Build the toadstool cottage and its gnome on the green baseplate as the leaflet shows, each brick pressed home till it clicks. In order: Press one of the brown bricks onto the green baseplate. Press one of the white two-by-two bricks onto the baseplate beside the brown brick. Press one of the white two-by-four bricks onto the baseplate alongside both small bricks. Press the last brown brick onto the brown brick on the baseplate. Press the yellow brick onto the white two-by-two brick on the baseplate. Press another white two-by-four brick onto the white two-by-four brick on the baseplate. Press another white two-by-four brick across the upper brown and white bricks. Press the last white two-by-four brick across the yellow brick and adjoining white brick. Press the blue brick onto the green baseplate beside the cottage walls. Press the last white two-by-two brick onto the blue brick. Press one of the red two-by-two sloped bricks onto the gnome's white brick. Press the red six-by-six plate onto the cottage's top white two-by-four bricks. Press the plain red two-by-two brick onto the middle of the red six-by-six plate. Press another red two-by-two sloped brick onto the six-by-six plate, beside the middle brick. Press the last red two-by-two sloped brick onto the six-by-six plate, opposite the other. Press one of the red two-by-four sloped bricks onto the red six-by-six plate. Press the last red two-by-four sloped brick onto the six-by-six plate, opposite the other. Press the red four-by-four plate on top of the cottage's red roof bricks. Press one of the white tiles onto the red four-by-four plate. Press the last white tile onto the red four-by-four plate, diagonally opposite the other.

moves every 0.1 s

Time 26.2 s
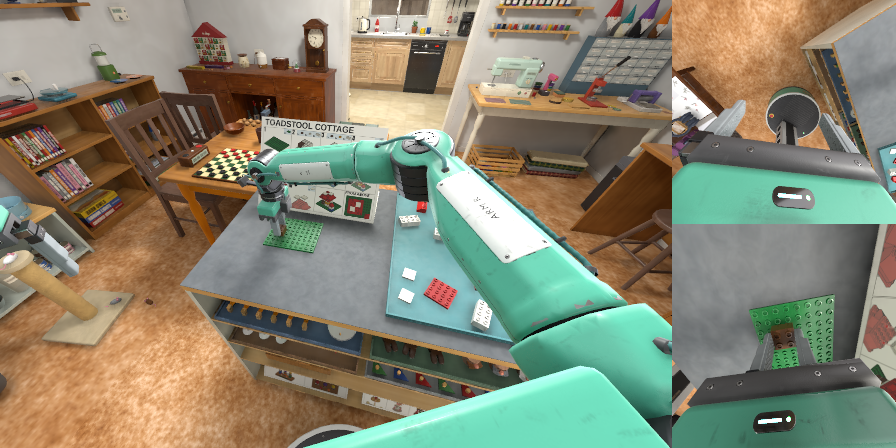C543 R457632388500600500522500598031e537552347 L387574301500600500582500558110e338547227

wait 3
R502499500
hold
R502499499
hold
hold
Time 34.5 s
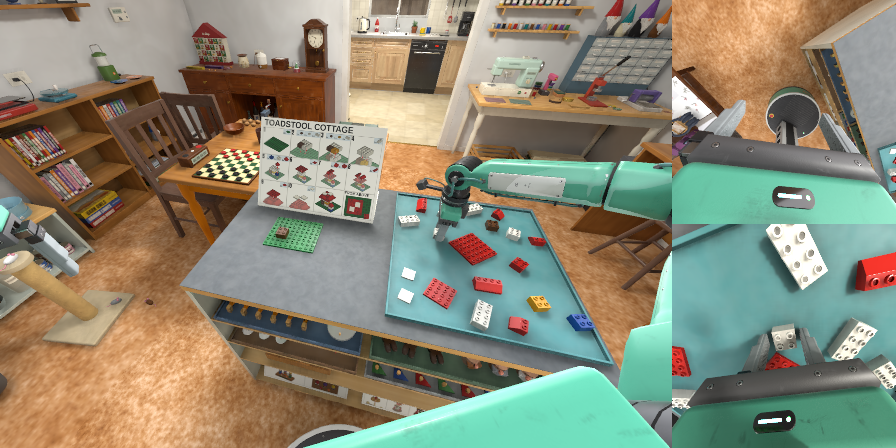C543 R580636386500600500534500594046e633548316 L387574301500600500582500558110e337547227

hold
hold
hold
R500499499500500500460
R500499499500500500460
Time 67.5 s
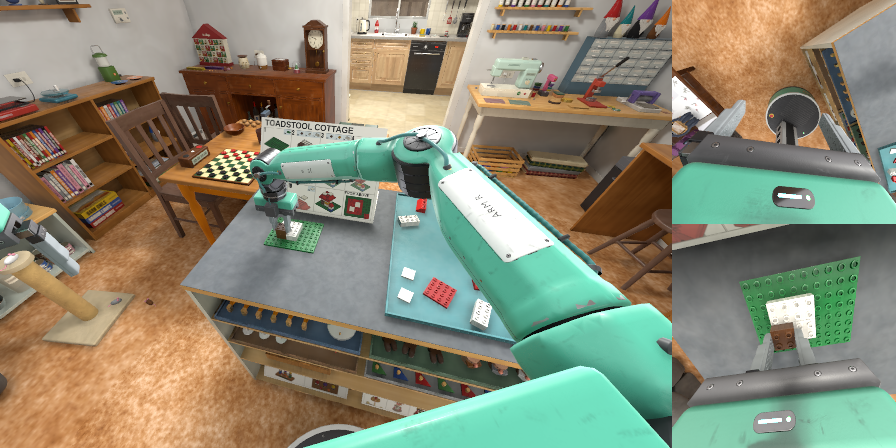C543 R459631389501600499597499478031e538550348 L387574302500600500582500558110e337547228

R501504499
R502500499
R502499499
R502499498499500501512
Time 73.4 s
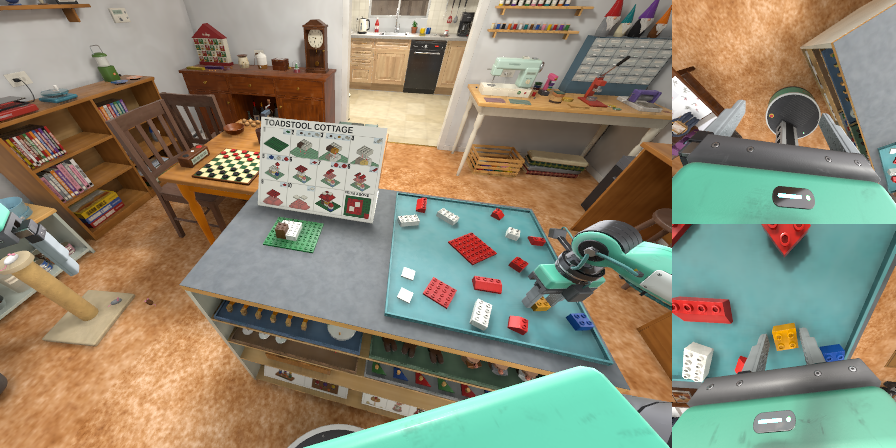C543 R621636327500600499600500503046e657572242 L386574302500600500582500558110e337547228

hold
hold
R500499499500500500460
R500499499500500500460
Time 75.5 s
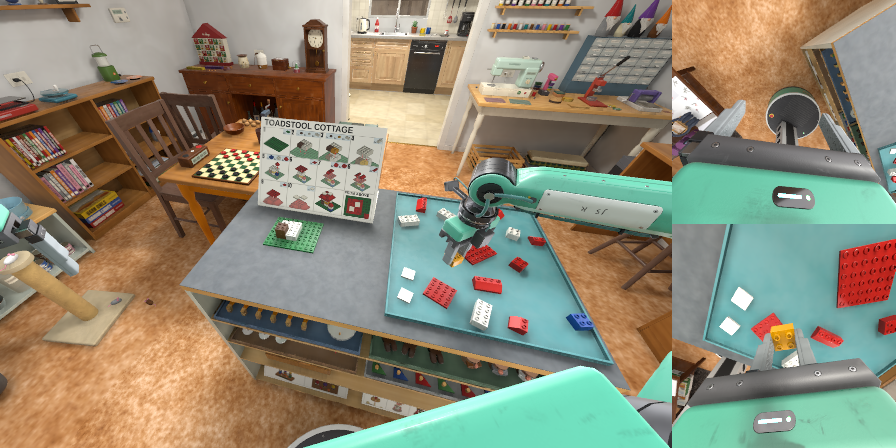C543 R567616348501600498590500544031e647549296 L386574301500600500582500558110e337547227

R439499522501484501500
R440498522501484501500
R440499522500484501500
R440499522500484501500
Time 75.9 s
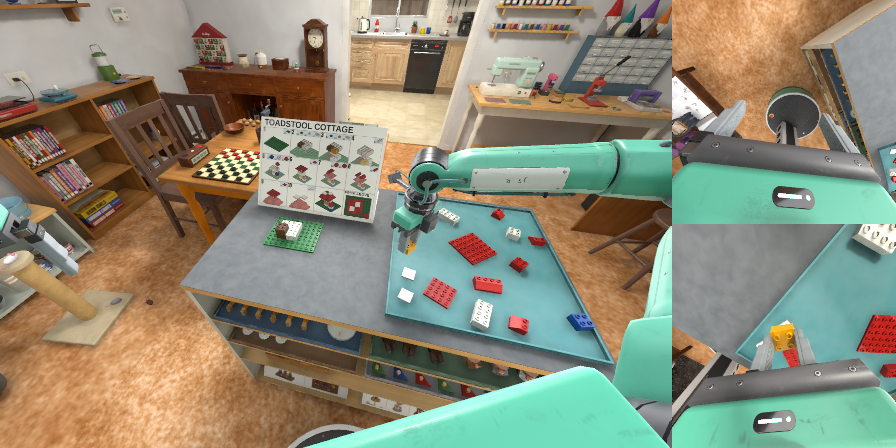C543 R542616357501600498577501564031e628540320 L387574301500600500582500558110e337547227

R440499522501484501500e446491542
R440499522501484501500e443493538
R440499522501484501500e442498534
R441499522501484501500e442501529
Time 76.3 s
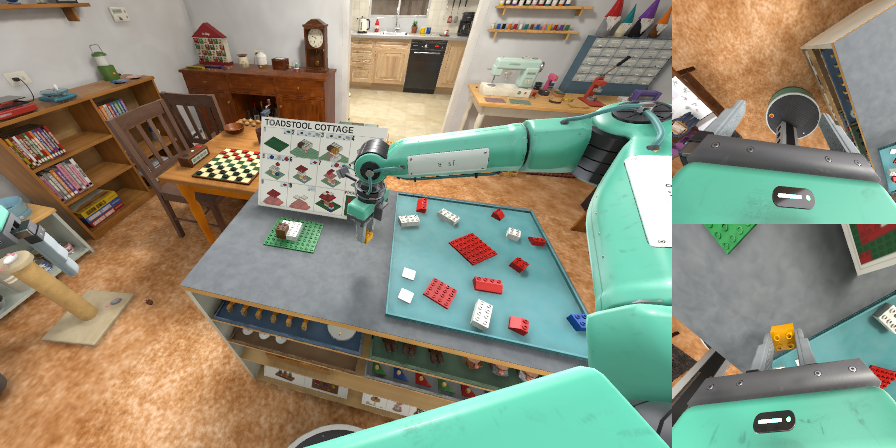C543 R516616367501600499560501580031e604538337 L387574301500600500582500558110e337547227

R442499523501484501500e441503525
R441498523500484501500e440505521
R441499523500484501500
R441501523501484501500
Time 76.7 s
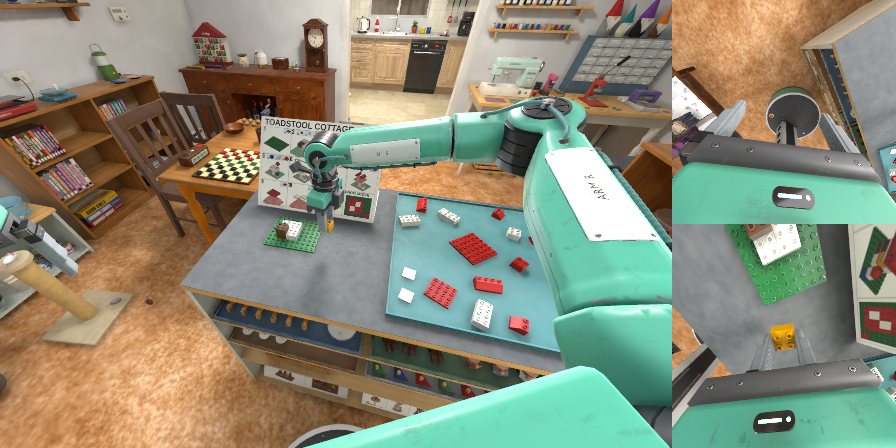C543 R490616377501600498539502592031e579539346 L387574301500600500582500558110e337547227

R446504521501486501500
R451506520501488501500
R460510516501491501500
R471514512501494501500
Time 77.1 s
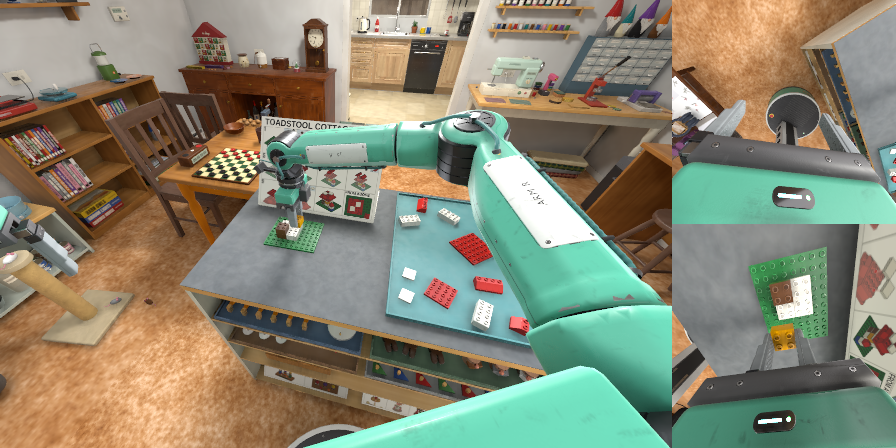C543 R470620384501600498523502597031e556545349 L387574301500600500582500558110e338547227

R485518508
R495521504
R500517502
R502512501
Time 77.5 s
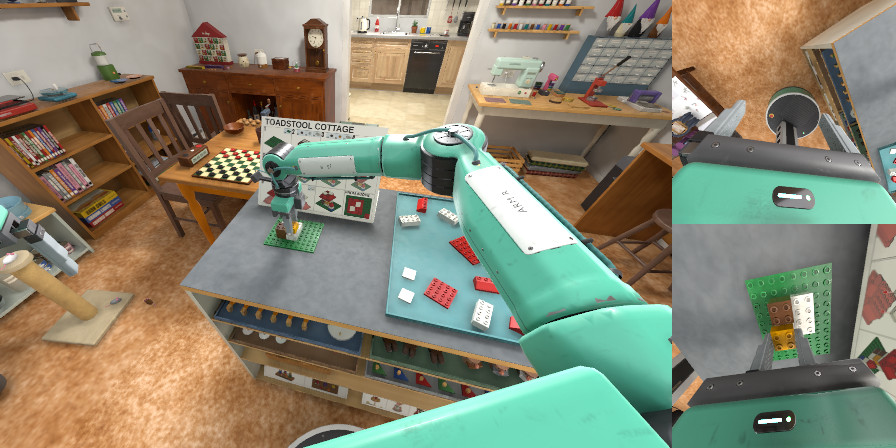C543 R467628386500600499522501598031e550550349 L387574301500600500582500558110e337547227

hold
R501501499
hold
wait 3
R502499499
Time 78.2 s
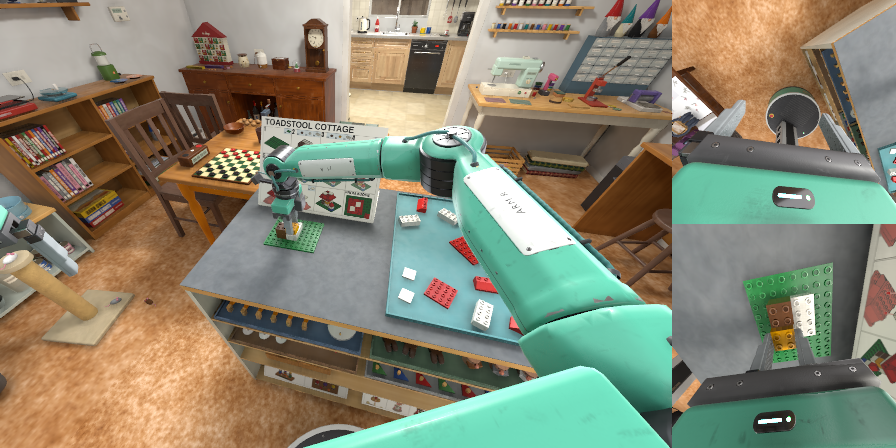C543 R467629386500600499522501598031e550551349 L387574301500600500582500558110e337547227

R503498499
hold
hold
hold
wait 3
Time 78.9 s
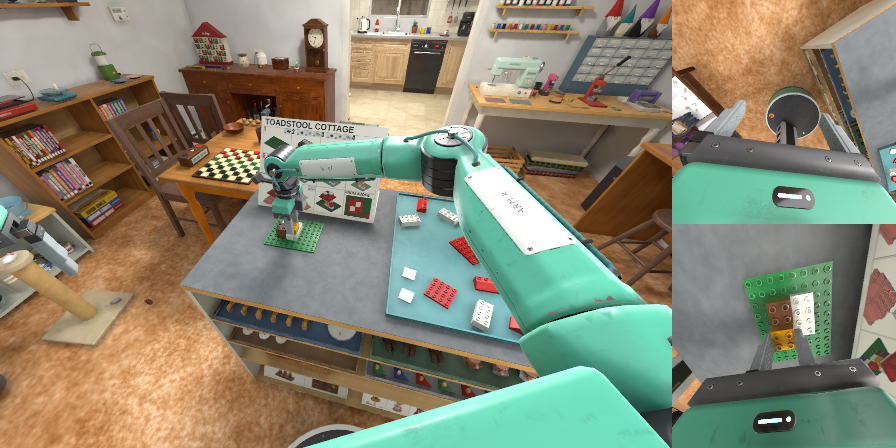C543 R468629386500600499522501598031e550551349 L387574301500600500582500558110e337547227

R499501500
R498502501
R498503501
R500502500
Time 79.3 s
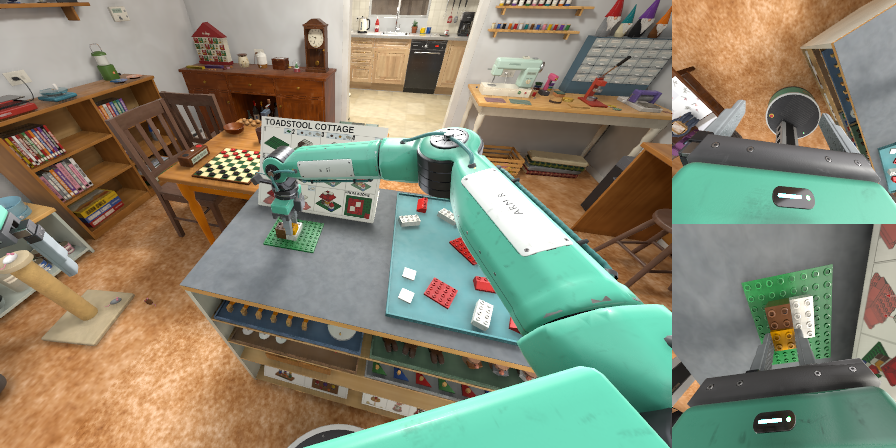C543 R467630387500600499522501597031e549552349 L387574301500600500582500558110e338547227

R500501499
R500500498
R501500500
R502500502
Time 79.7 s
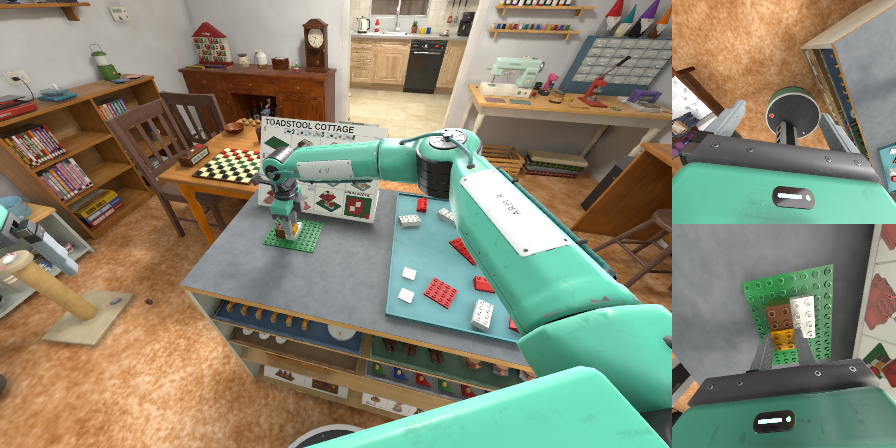C543 R466630387500600499522501598031e549552349 L387574301500600500582500558110e337547227

R502500501
R502500498
R501500496
R500501495
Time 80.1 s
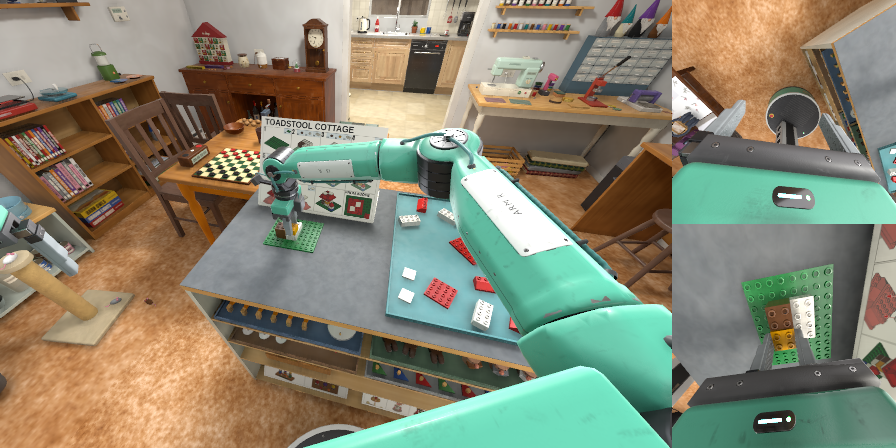C543 R467630387500600499522501598031e549552349 L387574301500600500582500558110e337547227

R501503497
R502506500
R502508501500500500500
R502510501
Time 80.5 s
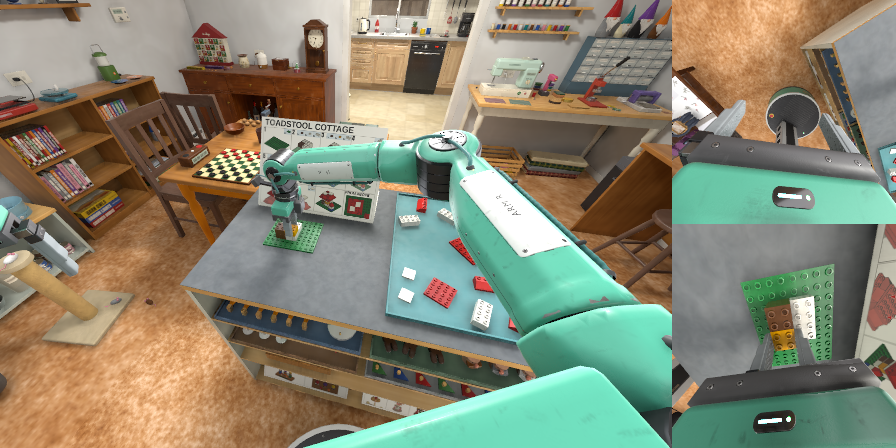C543 R466631387500600499522501598031e549553350 L387574301500600500582500558110e337547228

R502509501
R502509501500500499500
hold
hold
R502504500
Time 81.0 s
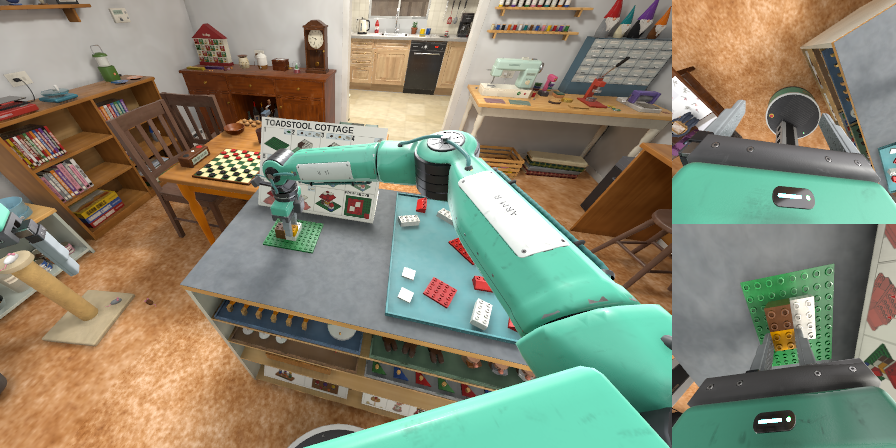C543 R466631387500600499522501598031e548553350 L387574302500600500582500558110e337547228

R502500499
hold
R502499499500500499512
hold
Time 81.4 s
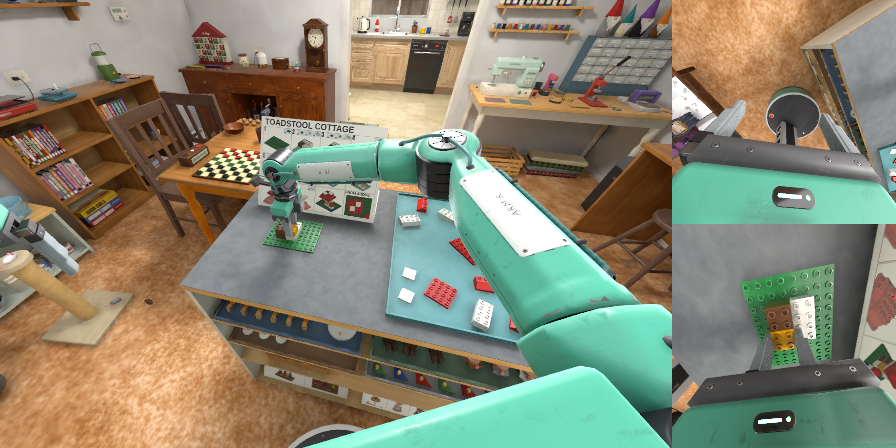C543 R467631386501600499522501598040e548552349 L387574301500600500582500558110e337547227

R501499499
hold
R501498499
R501491499
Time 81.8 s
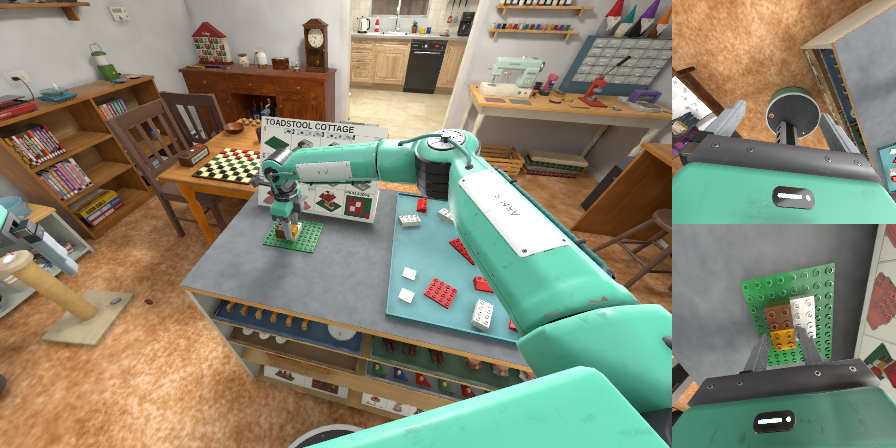C543 R467631386501600499522501598043e548552349 L387574301500600500582500558110e337547227

R502483499
R505477500e503486499
R512475500
R528476502500497500500
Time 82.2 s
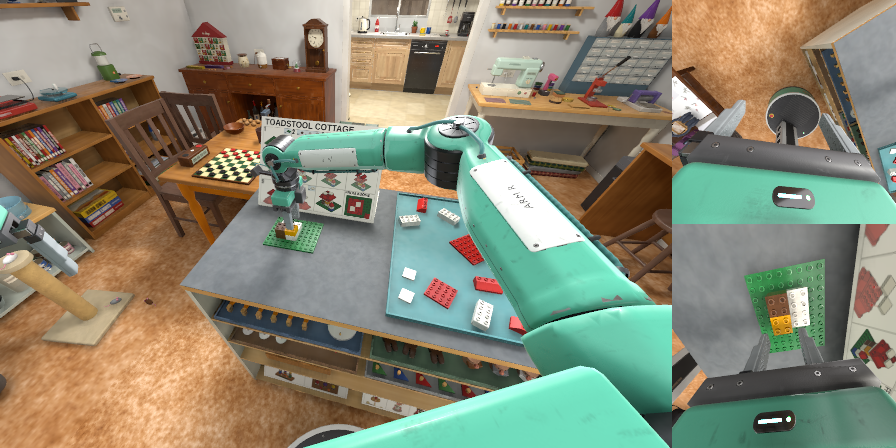C543 R470621387501600499522501598043e551547349 L387574301500600500582500558110e338547227

R545480503500493500500
R558487505500487501500
R564492505500480501500
R566497505500475500500
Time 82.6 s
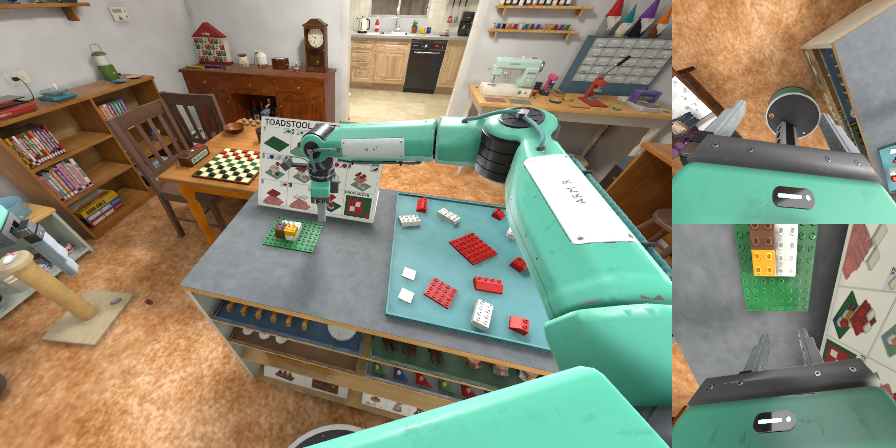C543 R494616389500600500498500600043e572543348 L387574301500600500582500558110e337547227

R566498505500472500535e554500489
R566499505500471500500e552500486
R566499505500471500500
R566500506500473500500
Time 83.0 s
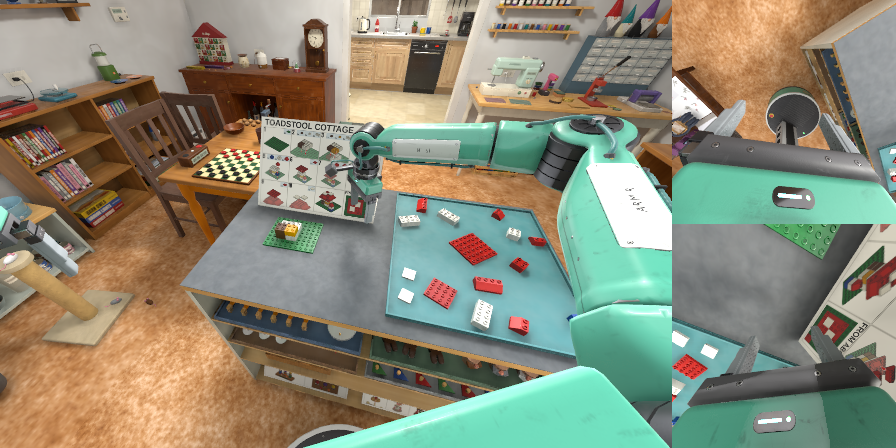C543 R519617391500600500462500592078e596544342 L387574301500600500582500558110e337547227

R566500506500477499500
R565501507500484499500
R565502508500491500500e535502479
R565504510500496500500
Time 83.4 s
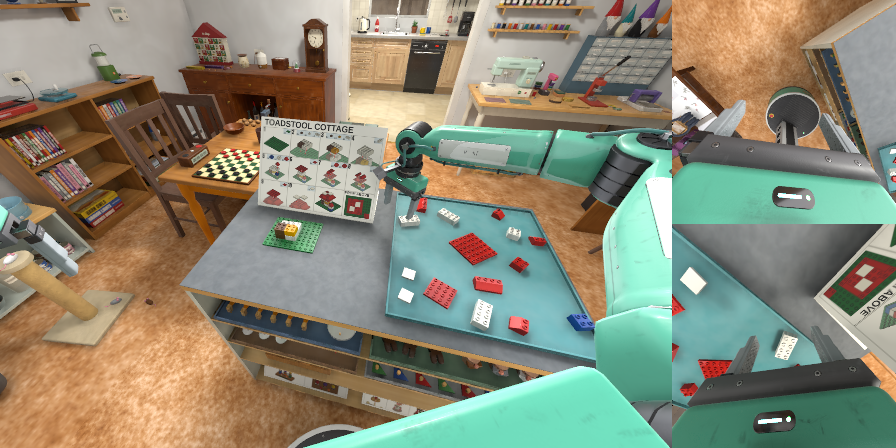C543 R550617394500600500439500579078e615545332 L387574301500600500582500558110e337547227

R564505512
R563508513
R561510515
R557511516
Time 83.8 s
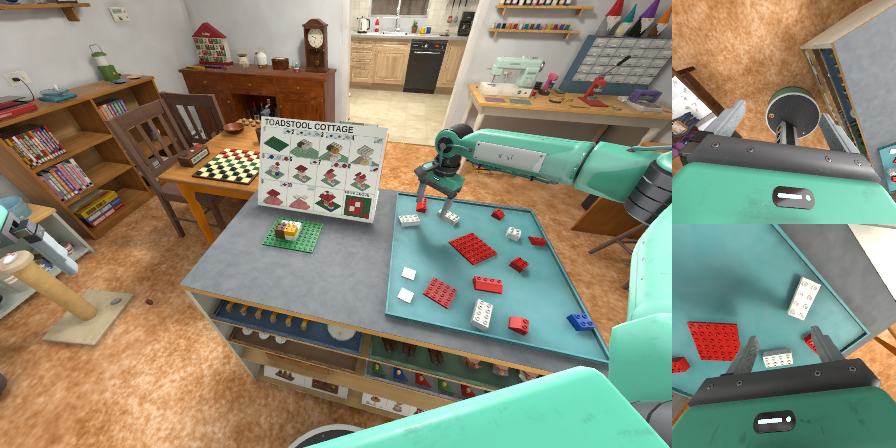C543 R577621400499600499439500579078e625549324 L387574301500600500582500558110e337547227

R549510515e507505494
R539509513e502504499
R530507510e499503502
R520506507
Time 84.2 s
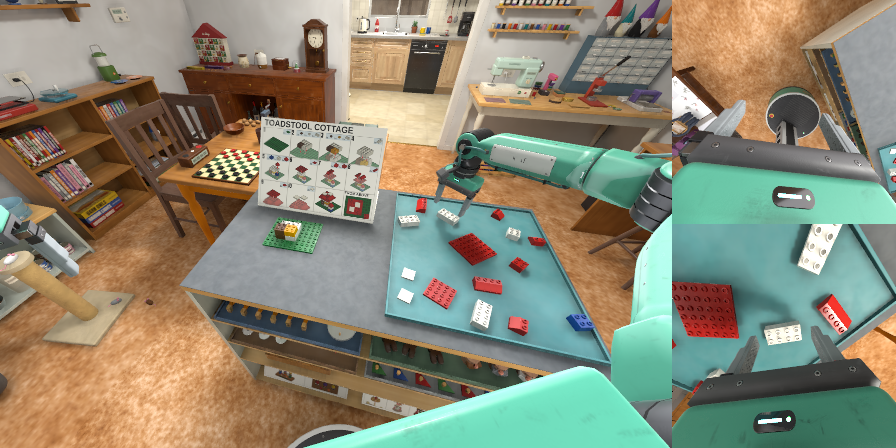C543 R592626406500600499439501579078e628551322 L387574301500600500582500558110e337547227

R512503504
hold
hold
R500499499
hold
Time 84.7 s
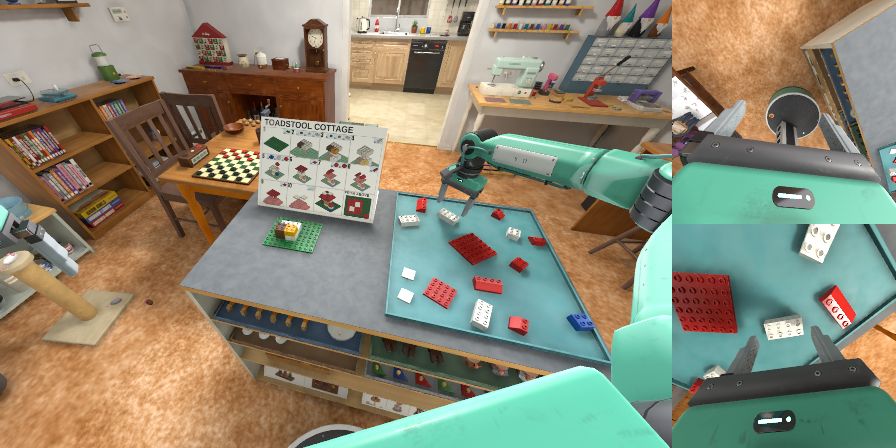C543 R595626406500600499439500579078e628552322 L387574301500600500582500558110e337547227

hold
hold
R499499499
R498499499
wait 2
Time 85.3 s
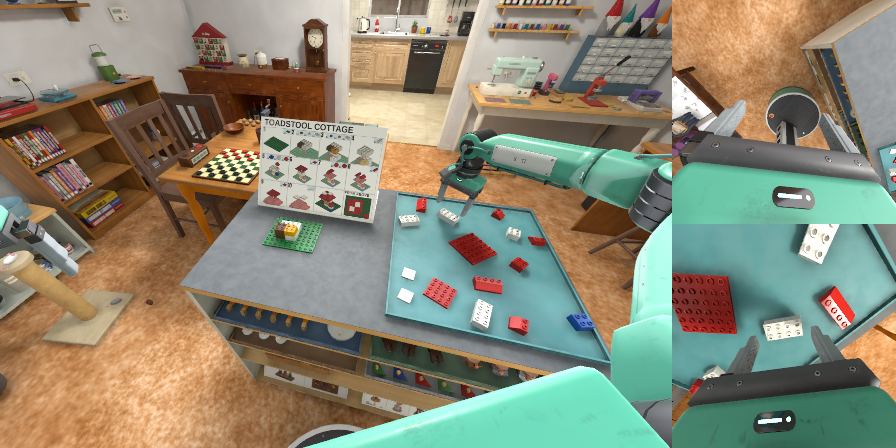C543 R594626406500600499439500579078e628552322 L387574301500600500582500558110e337547227

hold
R501504499
R502511499
R501518499
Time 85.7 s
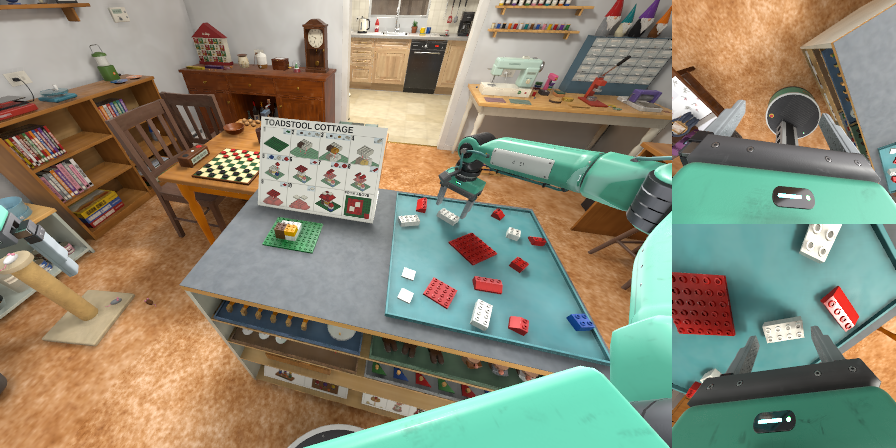C543 R595630407500600499439500579078e628552322 L387574301500600500582500558110e337547227

R500520499
R500516499
R500509499
R500503499
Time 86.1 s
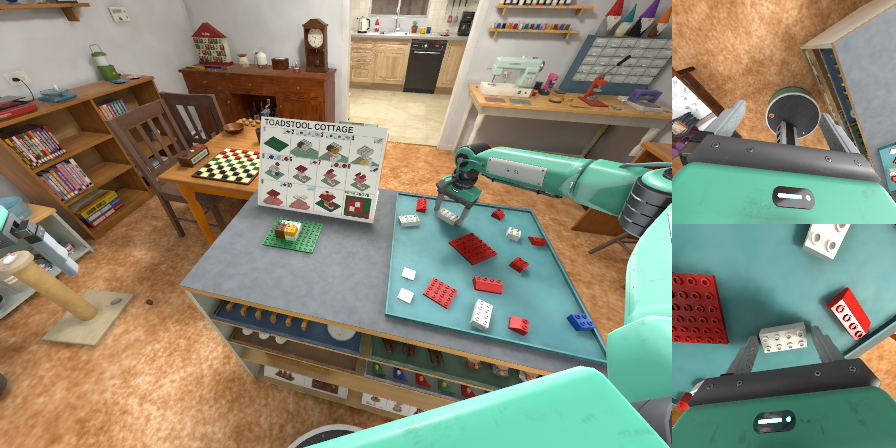C543 R594636406500600499439500579078e627555323 L387574301500600500582500558110e337547227

hold
R500499499
hold
R500499499500500500460
R500499499500500500460
R500499499500500500460
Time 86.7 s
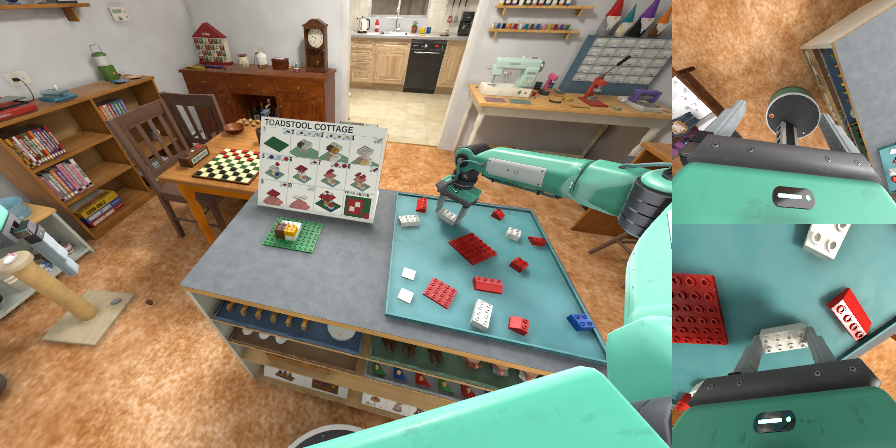C543 R594636406500600499439500579063e627555323 L387574301500600500582500558110e337547227

R500499499500500500490
R500498499500500500490
R500492499500499500490
R500484499
R499473498
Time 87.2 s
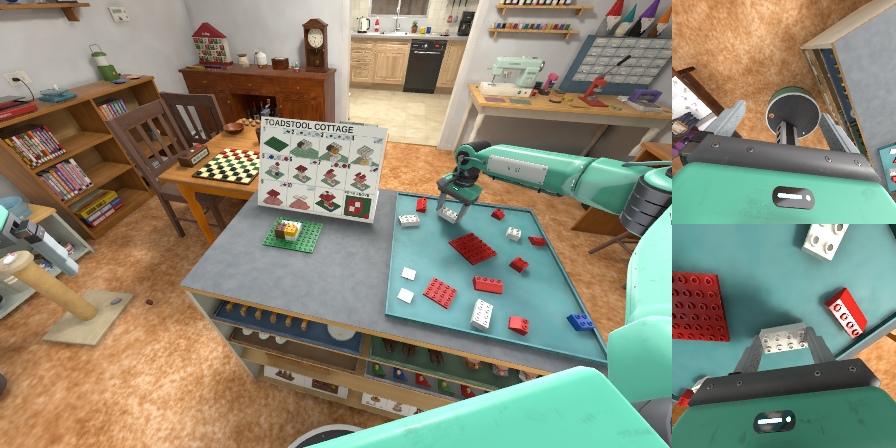C543 R594633406500600499438500578063e627554323 L387574301500600500582500558110e337547227

R495465496
R484466493500499500500
R473471489500498500500
R459479484500496499500e494488504
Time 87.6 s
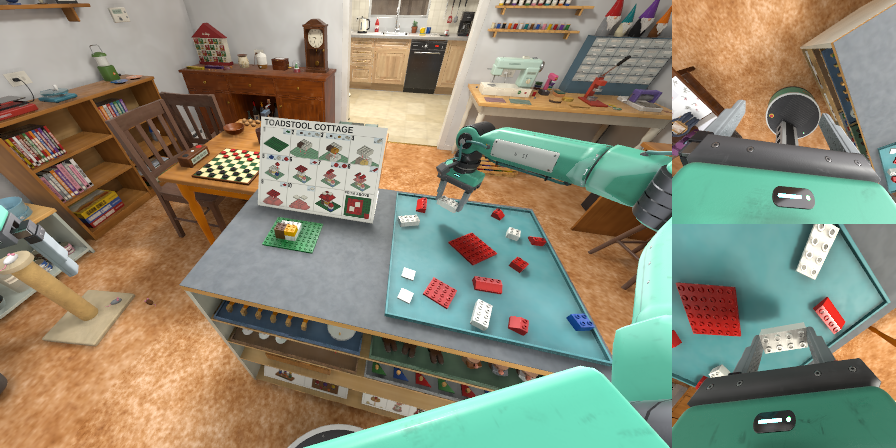C543 R588620404500600500437500578063e628550321 L387574301500600500582500558110e337547227

R449485481500493500500e489488509
R443492479500491500500
R442497479499491500500
R441499481499490500500
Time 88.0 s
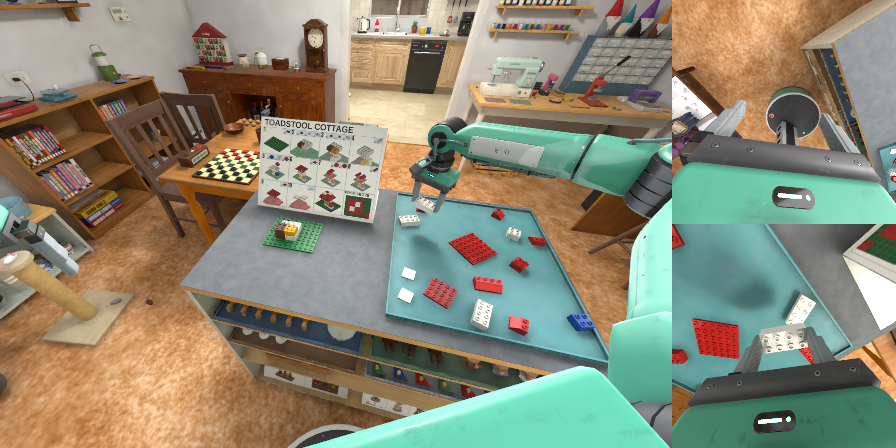C543 R565616396501600500428501570063e623546326 L387574301500600500582500558110e337547227

R440500485500490501500
R438500488500490501500e467496523
R439499491500490500500
R439498494500489500500
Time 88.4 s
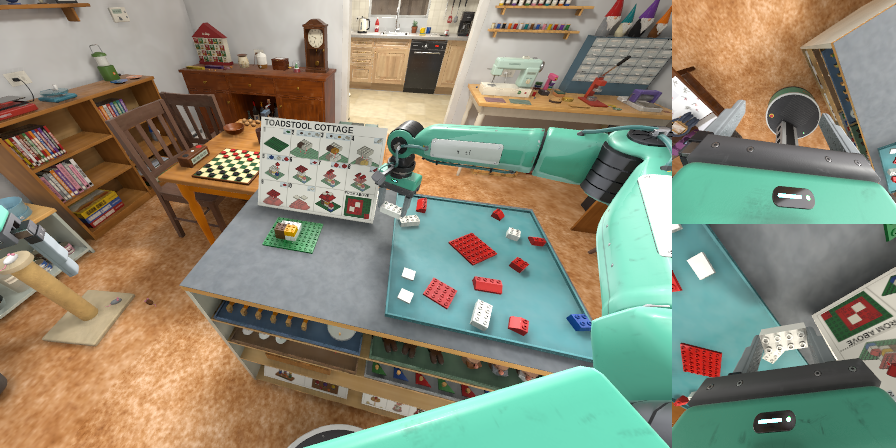C543 R538616392501600499419501558063e610545335 L387574301500600500582500558110e337547227

R439499497500490501500
R438500499500490501500
R439499501500490500500e447501520
R439499503500490500500e444500517
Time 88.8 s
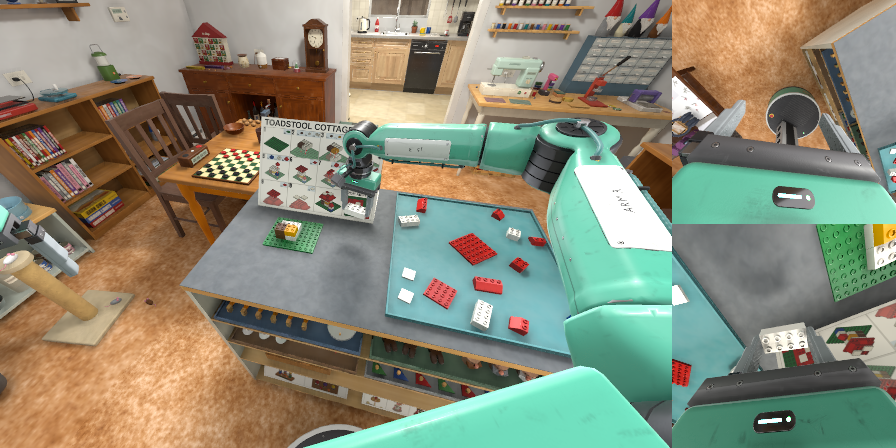C543 R512616391501600499411501545063e590545344 L387574301500600500582500558110e337547227

R439499504500490500500e442502514
R440500503500490501500e442506511
R440501503501490501500e440508508
R444504503501491501500e442509504
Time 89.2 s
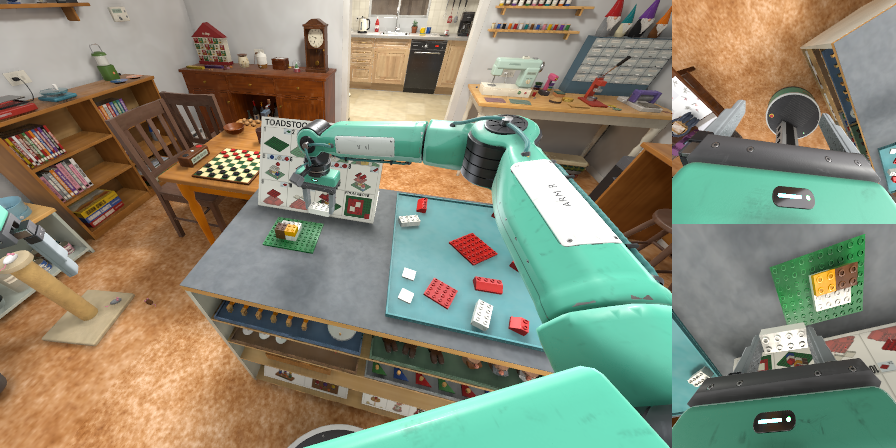C543 R485617394501600498405502531063e565547349 L387574301500600500582500558110e337547227

R449506503501492500500
R458510503501494500500
R469514502501497501500
R484518502
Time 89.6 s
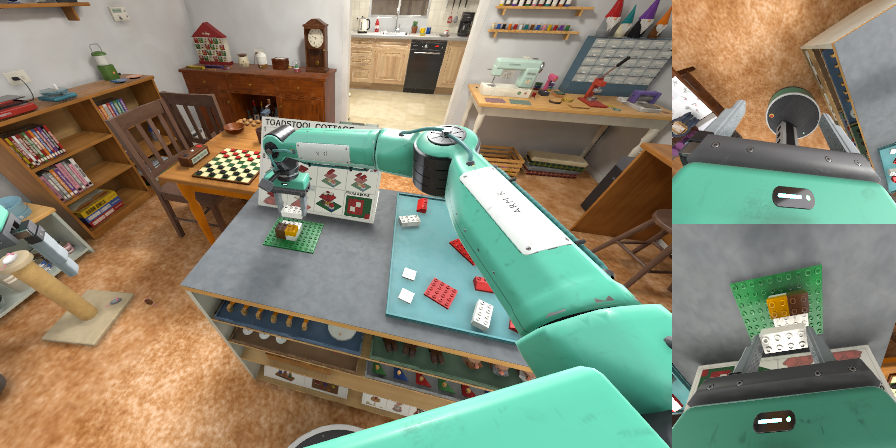C543 R466621395501600499403501522063e545551349 L387574301500600500582500558110e338547227

R495519501
R500516500
R501510499500500500500
R501505499
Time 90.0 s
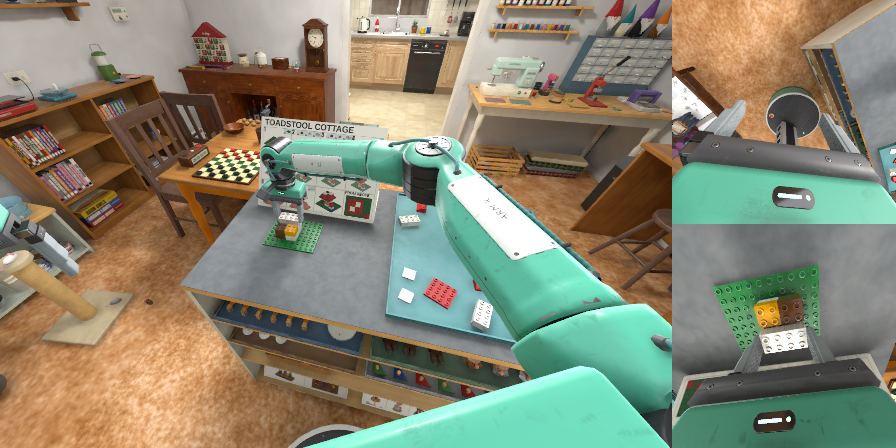C543 R464628395501600499403501522063e543555348 L387574301500600500582500558110e337547227

hold
hold
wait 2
R502498499
R503498499
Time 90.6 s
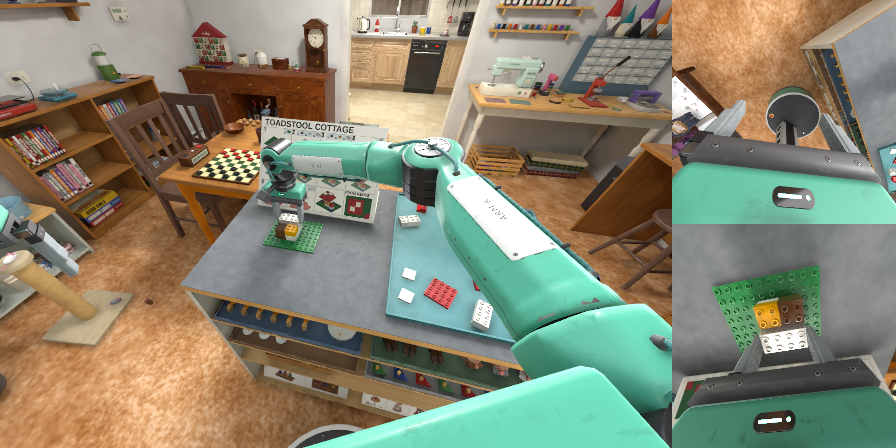C543 R465629395501600499403501522063e543556348 L387574301500600500582500558110e338547227

hold
hold
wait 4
R500501497
R498502496
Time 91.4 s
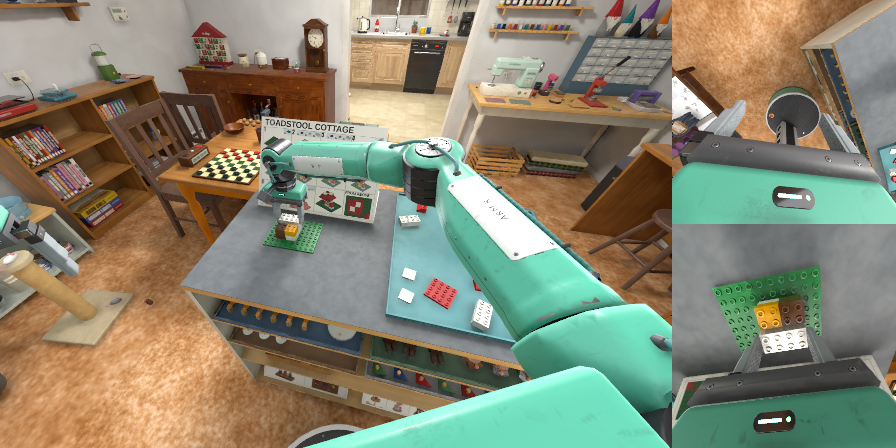C543 R464629395501600499403501522063e543556348 L387574301500600500582500558110e337547227

R499503496
R500502497
R501501498
hold
R500500499
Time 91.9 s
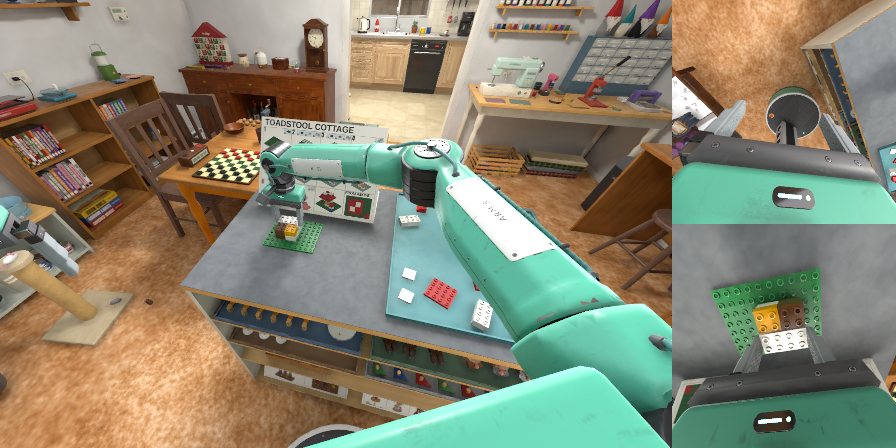C543 R464630394501600499403501522063e543556348 L387574301500600500582500558110e337547227

R499500500
R501500500
R503500499
R505500498
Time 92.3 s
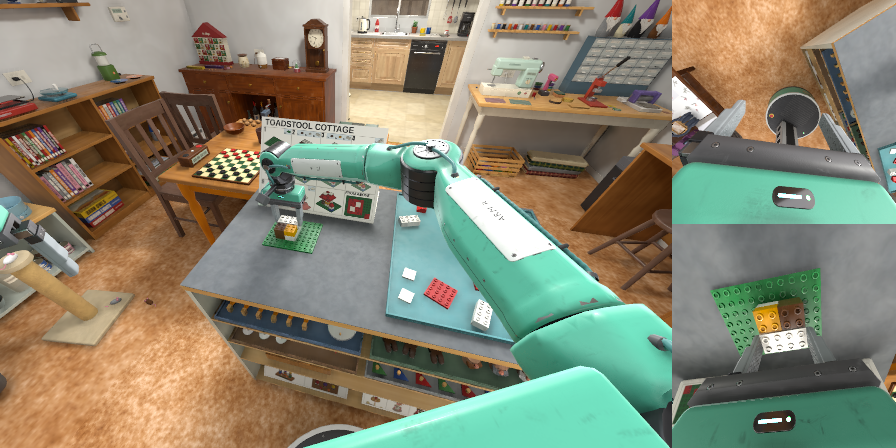C543 R464630395501600499403501522063e543556348 L387574301500600500582500558110e338547227

hold
R502504499
R500508500
R500512500
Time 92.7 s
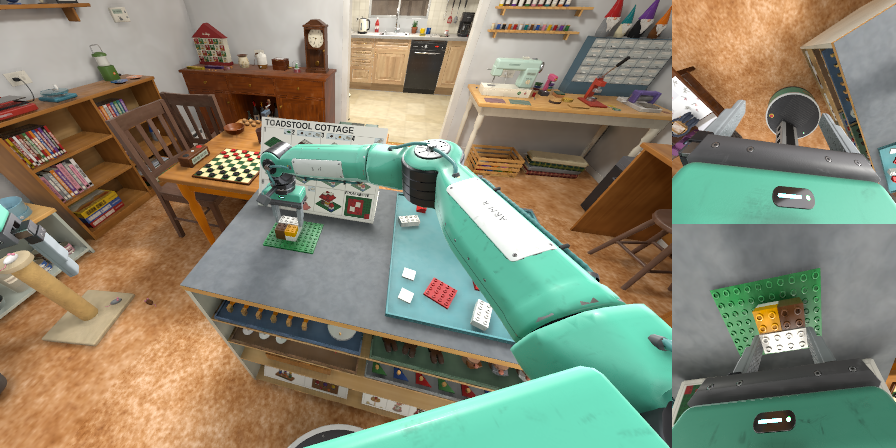C543 R464630395501600499403501522063e542557349 L387574301500600500582500558110e337547228

R500515501499501500500
R500515501500501500500
R501513500501500500500
hold
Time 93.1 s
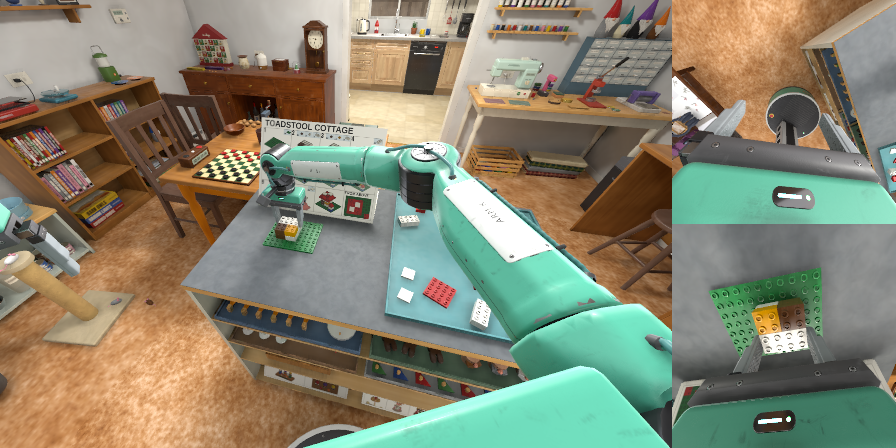C543 R464631396501600499403501523063e541558349 L387574302500600500582500558110e337548228

R501513500
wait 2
R501510500
R501506499
R501502499
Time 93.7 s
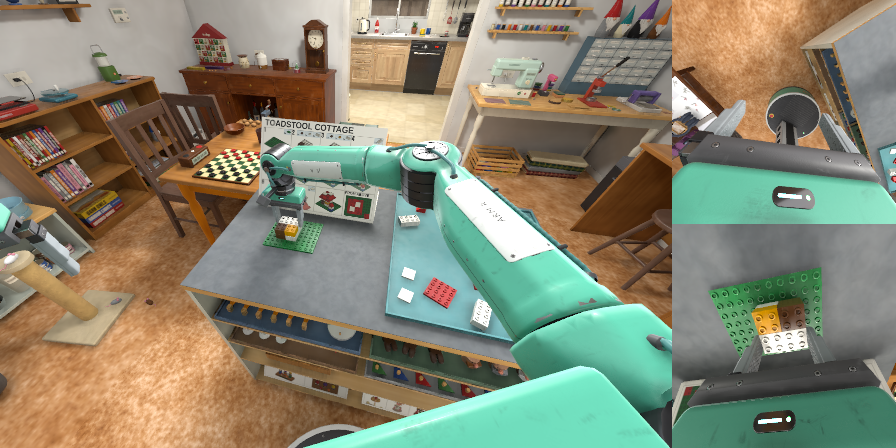C543 R464631395501600500403501523063e542557349 L387574302500600500582500558110e337547228

R501499499
hold
R501499499500500500512
hold
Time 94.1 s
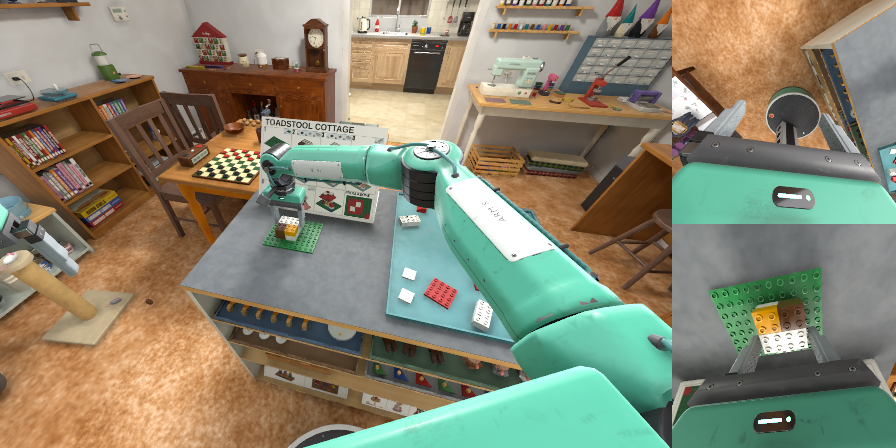C543 R464631395501600500403501523075e543557348 L387574301500600500582500558110e337547227

hold
hold
R502497499
R502491499
R502484498
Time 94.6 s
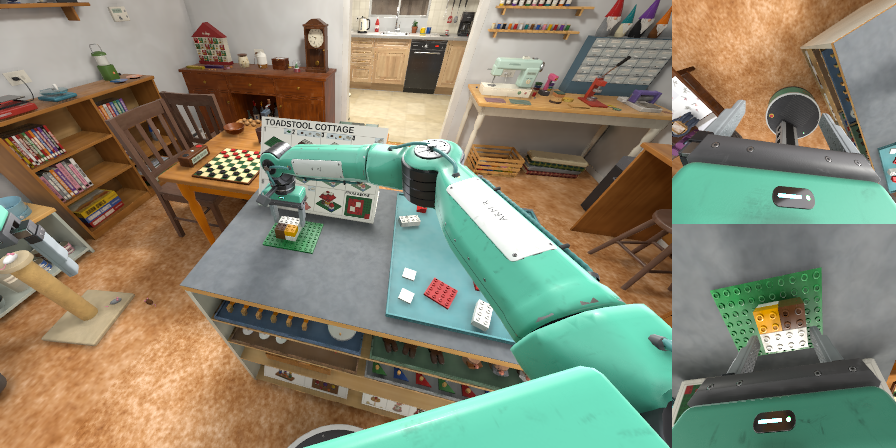C543 R464630394501600500403501523075e543556348 L387574301500600500582500558110e338547227

R504478497
R509476494
R523478487
R537483478500501500500
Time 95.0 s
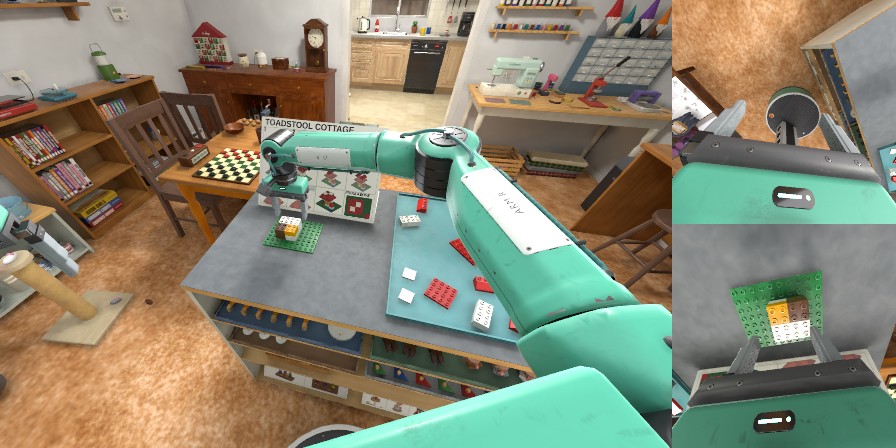C543 R469621392501600500403501523075e550550349 L387574301500600500582500558110e338547227

R548491472500503500500e554485500
R554496468500503500500
R557500465499504500500
R557503465499505500471
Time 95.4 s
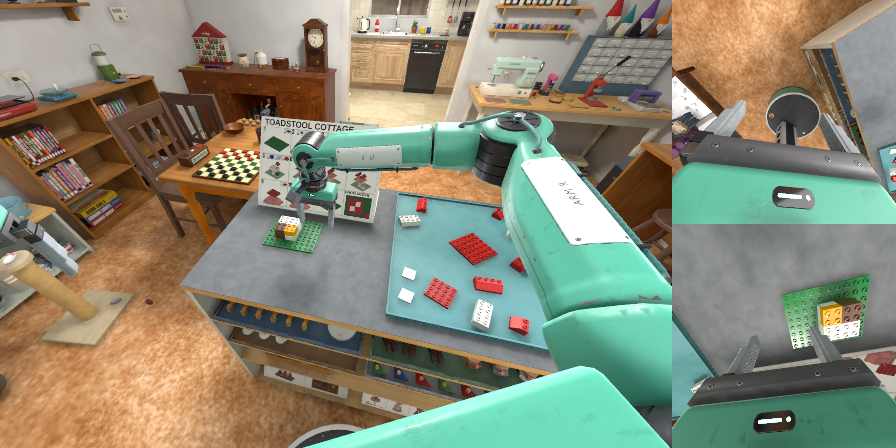C543 R489618379501600501404501527075e575544348 L387574301500600500582500558110e337547227

R557504465499505500500
R556504466499505500500
R556505466499505500500
R556505465499505499500e552499476
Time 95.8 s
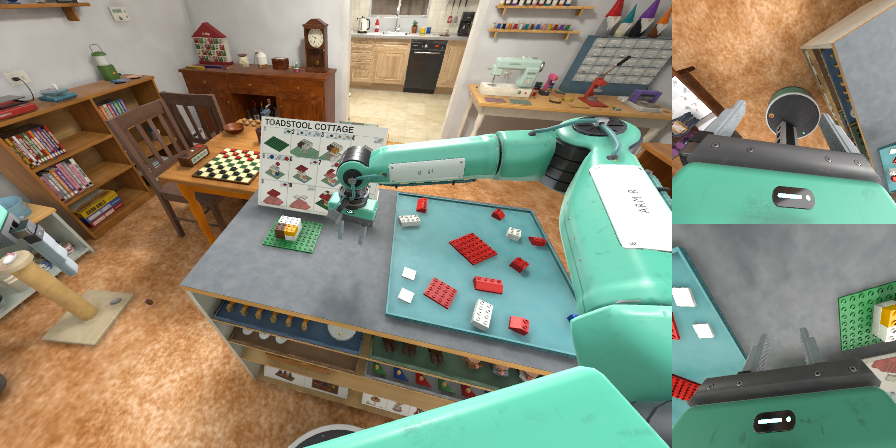C543 R513620364500600500406500534046e600544340 L387574301500600500582500558110e337547227

R556504466500505499500e551500472
R556504466500505500500e552504467
R558505465499505500500e554507461
R557504466499505500500e550507457
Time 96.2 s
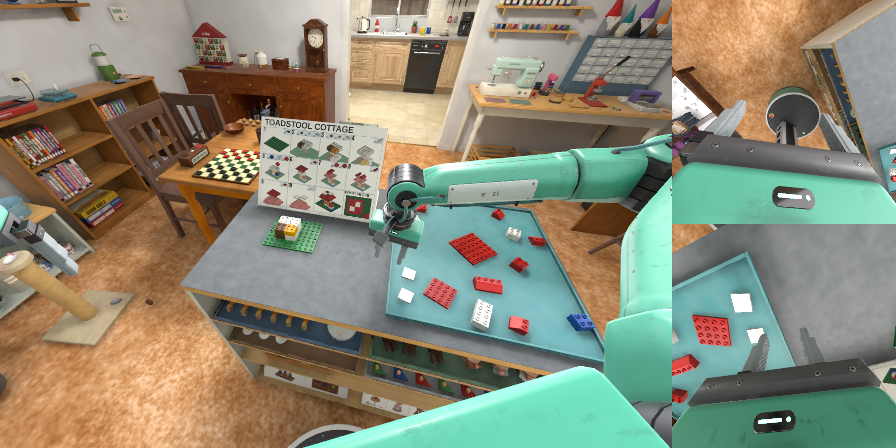C543 R536622350500600500409500541046e623545325 L387574301500600500582500558110e337547227

R557505466499505500500
R557505466500505499500
R556504465500505499500
R554504466499505500500
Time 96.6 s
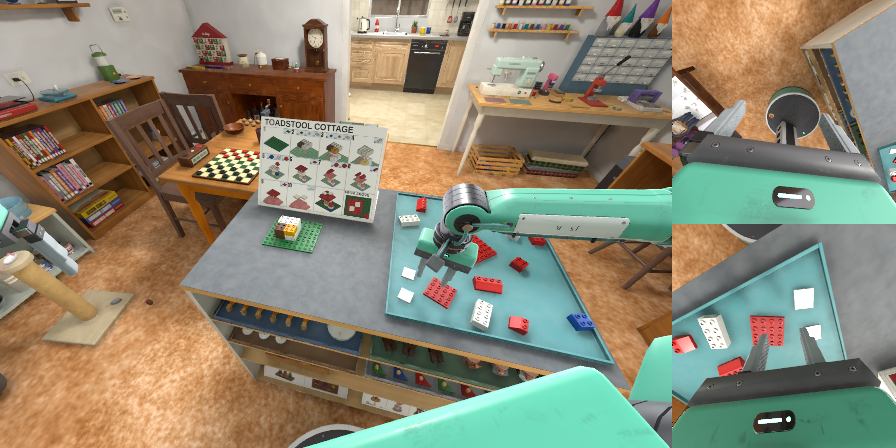C543 R560623335500600500412500547046e644551301 L387574301500600500582500558110e337547227

R550504469499505500500
R545504473499505499500
R536503478500505499500
R528502482500504499500
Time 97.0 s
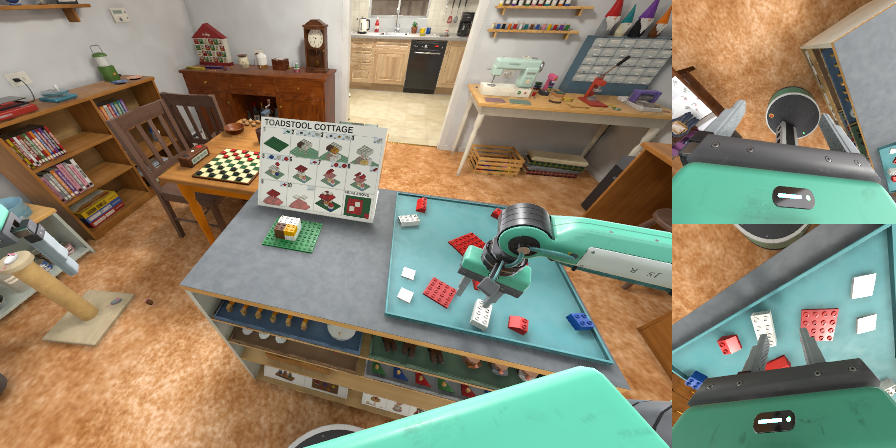C543 R578625324500600500416500554046e656559274 L386574302500600500582500558110e337547228

R519501488500503500500
R512501493
hold
hold
